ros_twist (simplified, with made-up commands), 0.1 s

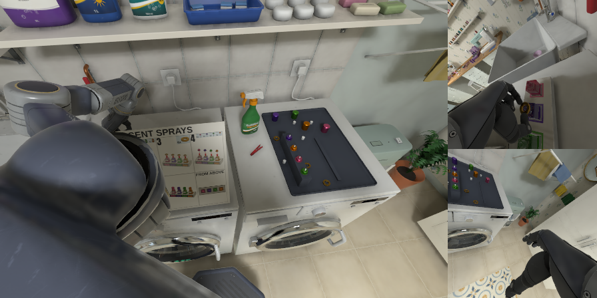R 344 -341 255, 0 0 -100, 100 0 0, 96, tips 15 -12 123, 21 106 124, 4 106 125, -13 107 122, -28 104 102. L 239 705 85, 0 0 -100, 89 -45 0, 11, tips 18 -29 107, 18 -64 108, 6 -45 65, -10 -42 57, -22 -41 52. Base. Head 39 52. Camera 90 49 676, 48 39 -79, 63 -78 0

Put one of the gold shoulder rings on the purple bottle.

right_twist: {linear: {x: 0.000, y: 0.000, z: 0.000}, angular: {x: 0.00, y: 0.00, z: 0.00}}
right_gripper: {position: 0.096}
right_thumb: {thumb_x: 0.000, thumb_y: 0.000, thumb_z: 0.000}
right_index: {index_x: 0.000, index_y: 0.000, index_z: 0.000}
right_middle: {middle_x: 0.000, middle_y: 0.000, middle_z: 0.000}
right_ring: {ring_x: 0.000, ring_y: 0.000, ring_z: 0.000}
right_little: {little_x: 0.000, little_y: 0.000, little_z: 0.000}
left_twist: {linear: {x: 0.003, y: 0.000, z: -0.021}, angular: {x: 0.00, y: 0.00, z: 0.00}}
left_gripper: {position: 0.000}
left_thumb: {thumb_x: 0.000, thumb_y: 0.000, thumb_z: 0.000}
left_index: {index_x: 0.000, index_y: 0.000, index_z: 0.000}
left_middle: {middle_x: 0.000, middle_y: 0.000, middle_z: 0.000}
left_ring: {ring_x: 0.000, ring_y: 0.000, ring_z: 0.000}
left_little: {little_x: 0.000, little_y: 0.000, little_z: 0.000}
cmd_vel: {linear: {x: 0.000, y: 0.000}, angular: {z: 0.00}}
head: {pan: 0.00, tilt: 0.00}
